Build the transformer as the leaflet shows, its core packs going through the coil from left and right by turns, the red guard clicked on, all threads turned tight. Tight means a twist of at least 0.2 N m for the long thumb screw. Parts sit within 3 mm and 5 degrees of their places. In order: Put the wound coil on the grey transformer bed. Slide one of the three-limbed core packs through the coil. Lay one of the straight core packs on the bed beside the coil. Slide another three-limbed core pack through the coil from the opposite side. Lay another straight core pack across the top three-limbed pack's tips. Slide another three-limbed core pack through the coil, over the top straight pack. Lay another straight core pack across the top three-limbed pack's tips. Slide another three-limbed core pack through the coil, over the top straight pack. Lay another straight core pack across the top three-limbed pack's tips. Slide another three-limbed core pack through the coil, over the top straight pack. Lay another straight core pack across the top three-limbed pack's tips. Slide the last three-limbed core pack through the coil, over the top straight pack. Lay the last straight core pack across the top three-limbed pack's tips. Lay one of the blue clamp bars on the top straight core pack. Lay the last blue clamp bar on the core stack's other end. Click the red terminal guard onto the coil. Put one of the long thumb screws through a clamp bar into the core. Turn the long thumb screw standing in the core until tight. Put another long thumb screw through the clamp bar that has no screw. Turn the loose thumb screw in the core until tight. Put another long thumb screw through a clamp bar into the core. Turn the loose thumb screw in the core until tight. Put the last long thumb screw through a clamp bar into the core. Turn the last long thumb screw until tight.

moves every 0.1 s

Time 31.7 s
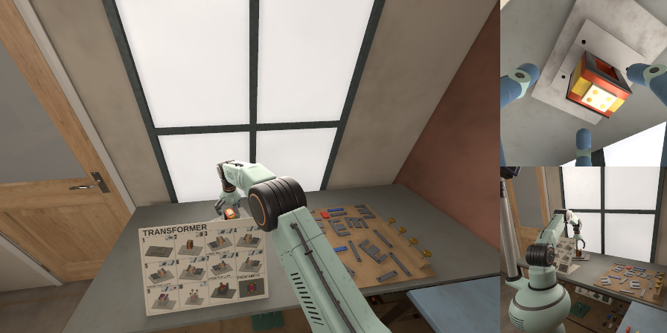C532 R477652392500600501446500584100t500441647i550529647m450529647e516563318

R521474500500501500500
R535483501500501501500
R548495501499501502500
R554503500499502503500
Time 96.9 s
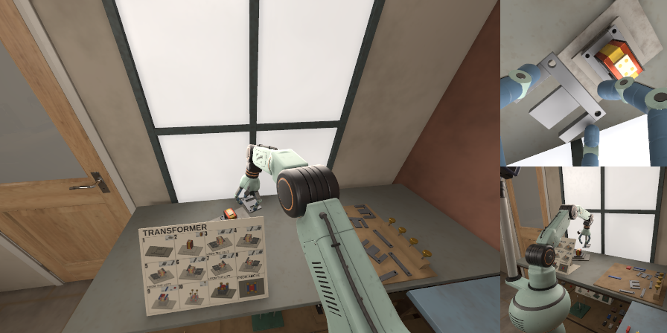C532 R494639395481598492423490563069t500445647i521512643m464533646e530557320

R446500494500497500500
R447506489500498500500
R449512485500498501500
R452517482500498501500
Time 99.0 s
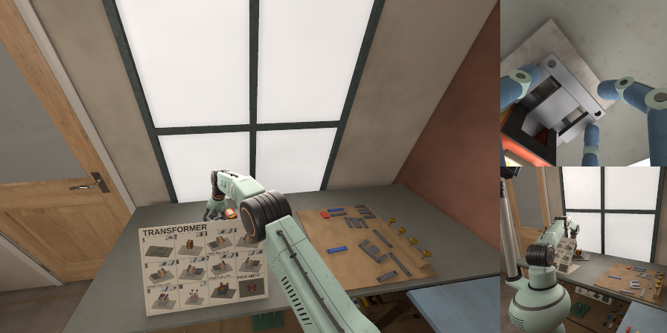C532 R456663386480597489419490558069t500445647i521512643m464533646e510577321

R504499503
R505500502
R505499503
R505499503
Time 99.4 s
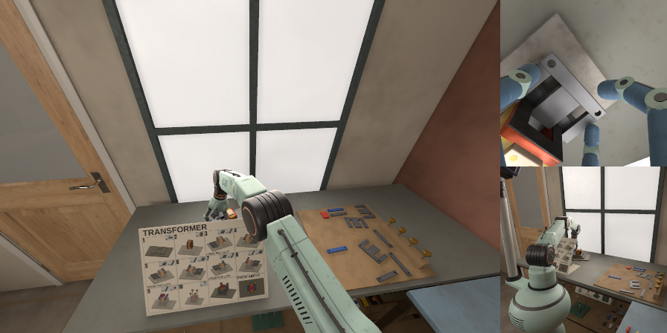C532 R457663387480597489419490558069t500445647i521512643m464533646e511577322

R505499502
R504499502
R504499503
R504499503
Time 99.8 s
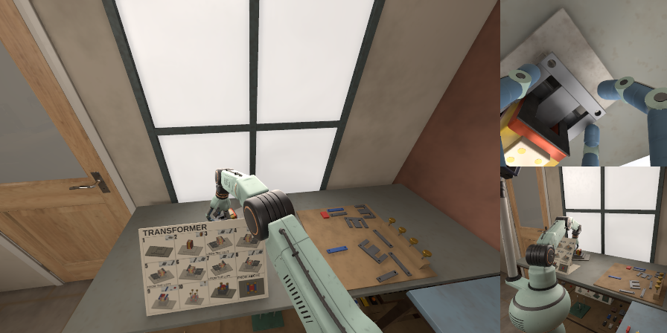C532 R459663388480597489419490558069t500445647i521512643m464533646e512577322

R505499502
R505499503
R505499503
R505500503
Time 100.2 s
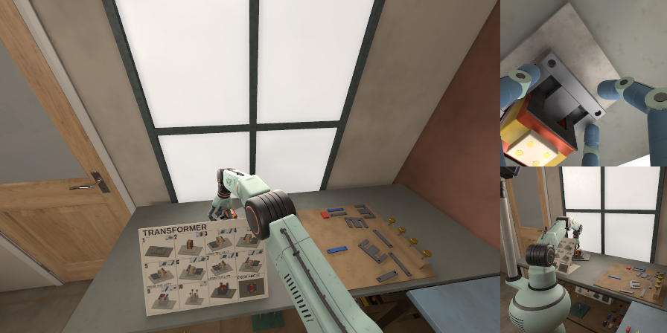C532 R461664389480597488419490558069t500445647i521512643m464533646e513578323

R504499503
R504499502
R504499502
R505499503
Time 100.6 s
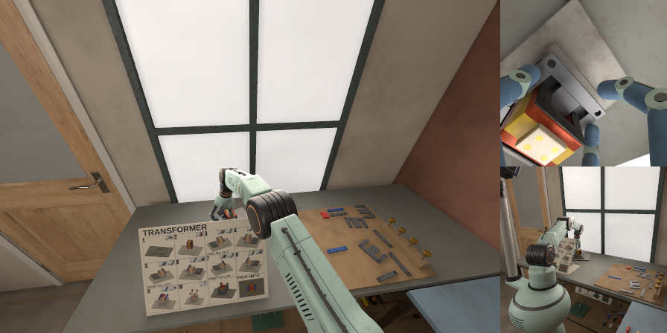C532 R463664391480597489419490558069t500445647i521512643m464533646e514578324

R505499503
R504499503
R504499502
R504499502
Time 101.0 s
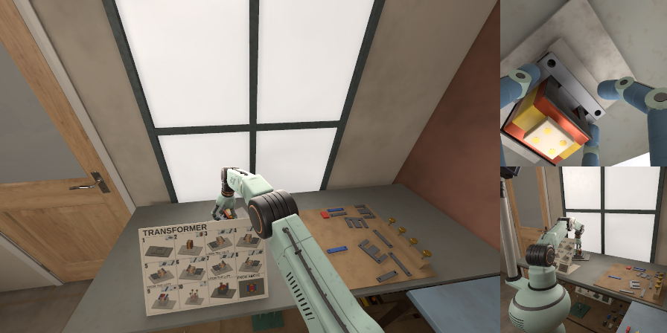C532 R465664392480597489419490558069t500445647i521512643m464533646e515578324

R503499502
hold
hold
hold
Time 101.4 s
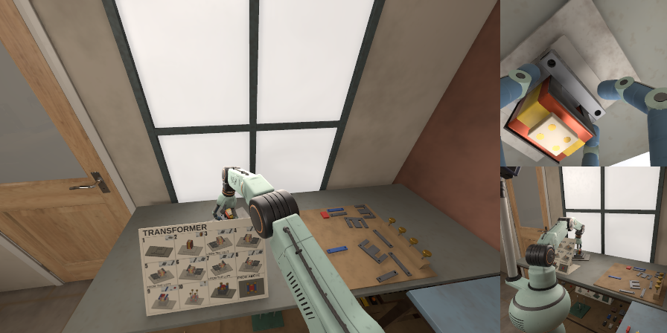C532 R466664392480597489420490559069t500445647i521512643m464532646e516579324

R500500500499500500500
R500502501498501500500m515482496
Rt500512499i508504502m509486498
Rt500501500i522512504m495494500
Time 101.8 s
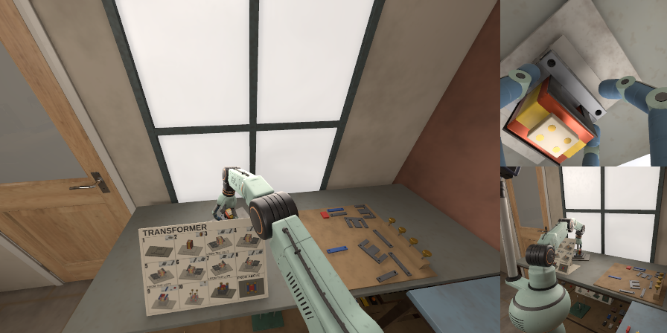C532 R466664393479597487420491560070t500445647i522513643m465533646e516581325

Rt500494500i531518504m484499501
Rt500493500i525515502m482501501
Rt500493500m482502500
Rt500498500m487501499
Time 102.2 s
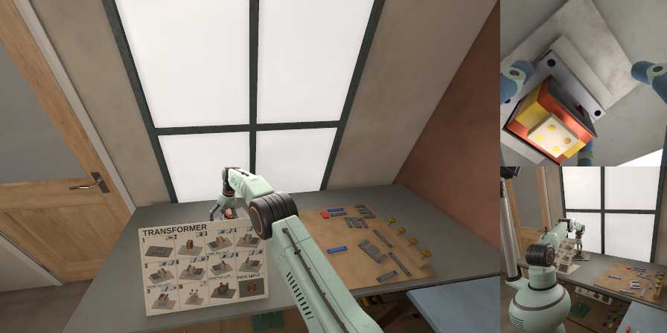C532 R466664393480597487420491559108t500437647i552530647m446533647e516581325

Rm496499499
Rm501499500
R500498500m503499500
R500496500m503499500
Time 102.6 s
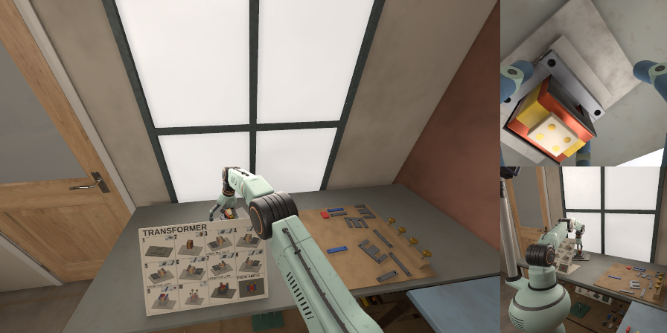C532 R466663393480597487420491559108t500438647i553531647m445531647e516581325

R500493500
R500490500
R500488500
R500488500
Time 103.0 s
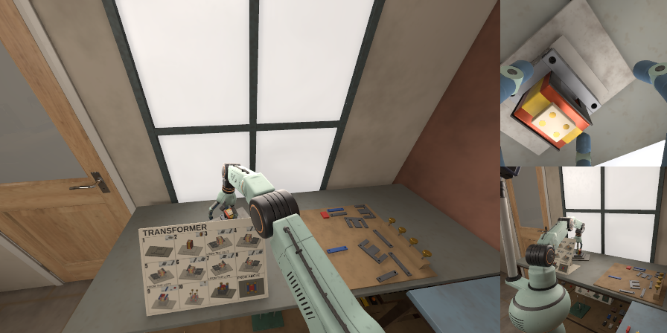C532 R466659393480597487420491559107t500438647i553531647m446531646e516579325

R500492500
hold
hold
hold
R501490500
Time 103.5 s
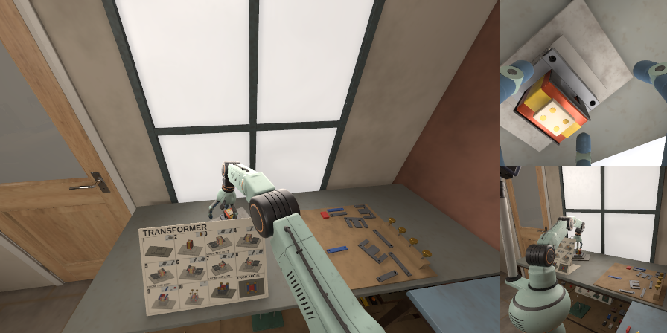C532 R466657392480597487420491559107t500438647i553531647m446531646e516578324

R503479500
R510473499500501500500
R520472497500503500500
R535479495500507499500
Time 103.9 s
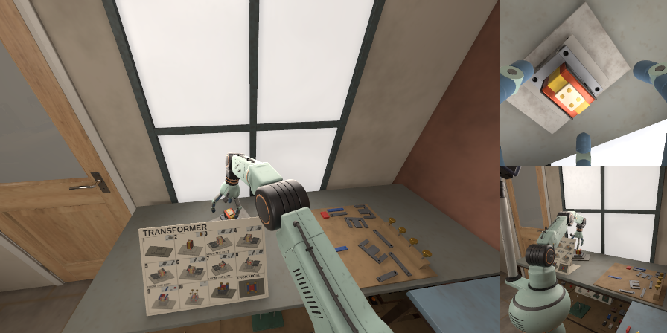C532 R473646392479597488422491562107t500438647i553531647m446531646e519569322

R547490494500510498500
R553498493500511497500
R555503493499512497500
R555505493499514497500
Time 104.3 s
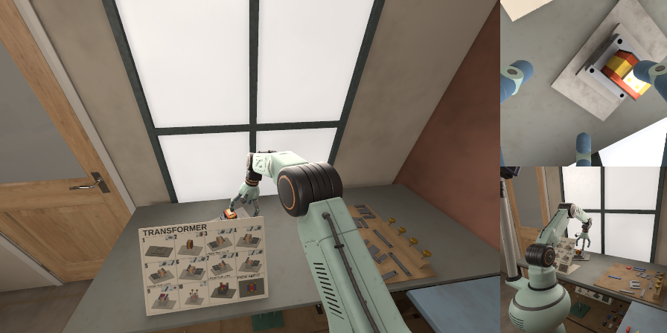C532 R496646390481598492435494575107t500438647i553531647m446531646e531553318

R555505493500515497500
R555505492500515497500
R555505491500516497500
R554505489500517497500
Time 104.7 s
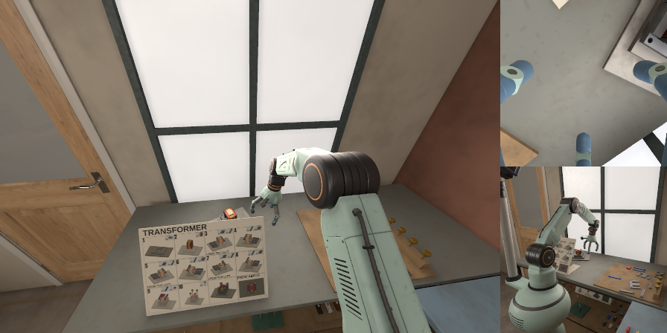C532 R521648387483598496455495589107t500438647i553531647m446531646e542545314

R553505486501517498500
R552505483501517498500
R552505480500518498500
R551505478500518498500
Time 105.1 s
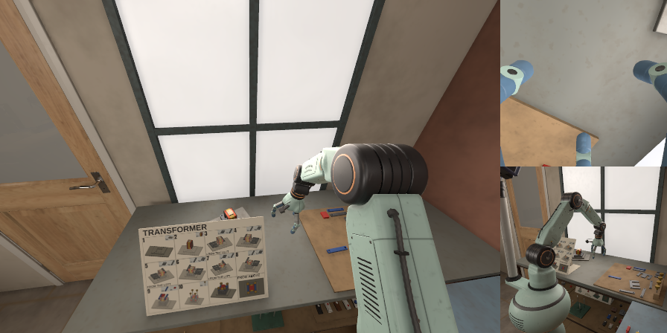C532 R544650379484599502481495598107t500438647i553531647m446531646e552537309

R551505477501518498500
R550505477501518498500
R550505476501518498500
R550505477501518499500
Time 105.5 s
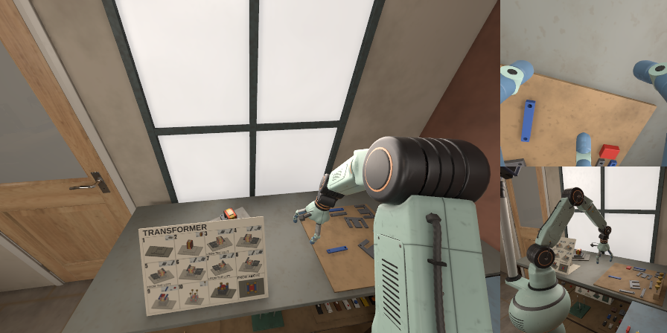C532 R564652371487599507505493600107t500438647i553531647m446531646e562532302

R550506477501518500500
R551506477501517500500
R550505476501517499500
R549505476501516499500
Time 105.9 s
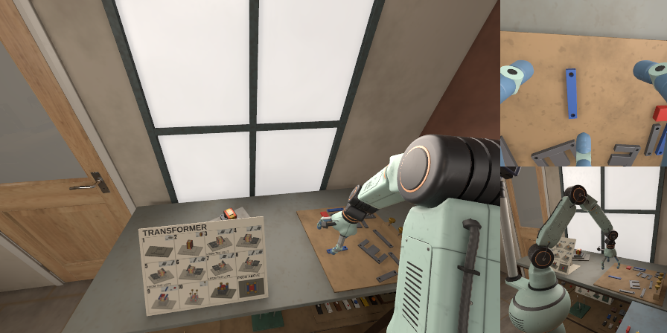C532 R590655360490599513534491594107t500438647i553531647m446531646e572530297

R549506477501516500500
R550506478501515500500
R550505477501514501500
R548505477501513501500
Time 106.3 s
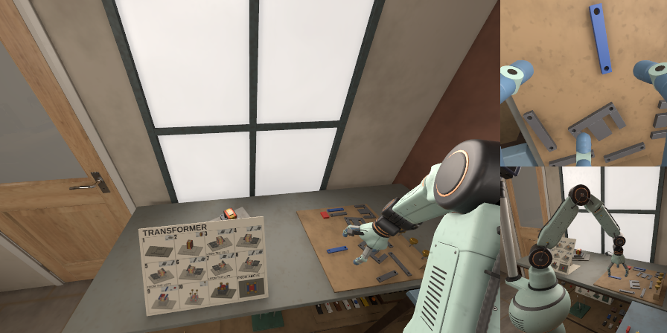C532 R613657350491598517554490583107t500438647i553531647m446531646e582530293

R545505479501511500500
R539504482501509500500
R531504486501507500500
R525503489500505500500
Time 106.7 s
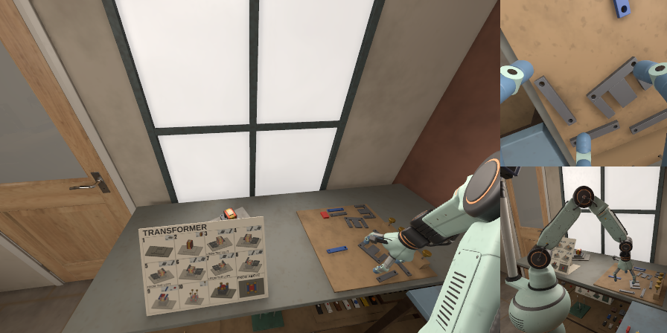C532 R629659343493598520565490575107t500438647i553531647m446531646e592533290

R518502492500503500500
R510501496500502499500
hold
hold
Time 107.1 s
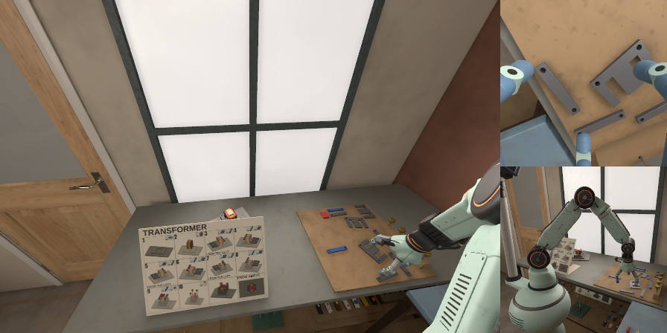C532 R633660342494598520567489574107t500438647i553531647m446531646e594533289

hold
R501507500
R503513501
R504518501
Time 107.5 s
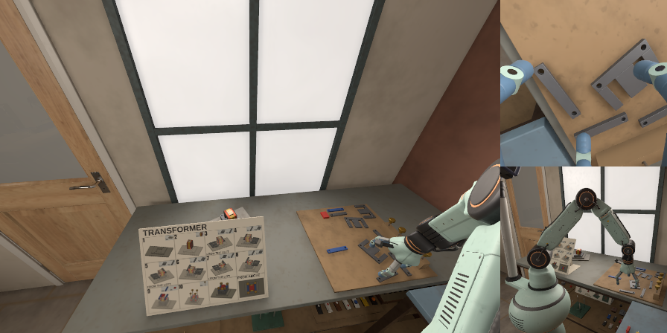C532 R634663342494598520566489574107t500438647i553531647m446531646e596535290

R503519501
R501517501
R500515500
R501511500500500500500
